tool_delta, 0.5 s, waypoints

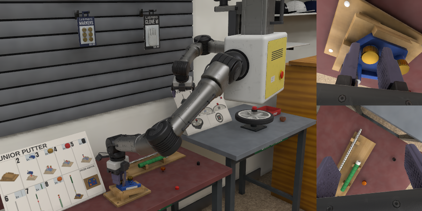R 123 402 1656, 10 88 46, 98 0 -21, 94. L -203 696 1280, 0 100 0, 57 0 82, 29. Base. Camera 774, -1 27 96, 100 4 0

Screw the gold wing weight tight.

R500500500 L500501500500500379500 B500500500
